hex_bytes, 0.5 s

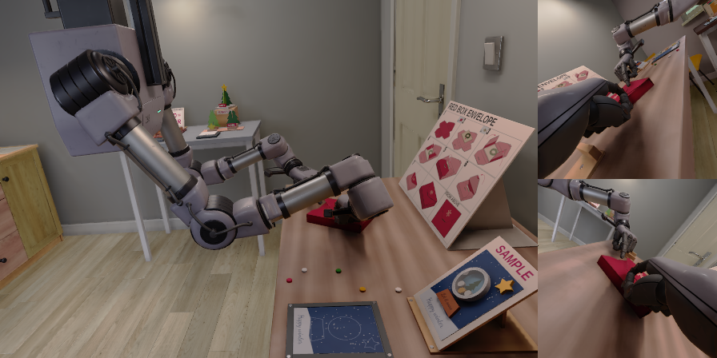R 149 445 837, -8 94 33, 4 -33 94, 0, tips 33 78 95, 26 110 122, 5 40 64, -11 38 59, -27 37 54. L 89 455 1032, 22 87 -45, -43 50 75, 0, tips 32 -78 94, 26 -110 121, 5 -40 64, -11 -38 59, -27 -36 54. Base. Camera 456, -3 33 94, 99 10 0

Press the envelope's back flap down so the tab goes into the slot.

800800800800800800FF880080080080080D7FC8008008008008008008008008007B478885F800800800FFF800800800800800800800800800800800800800800800800800800
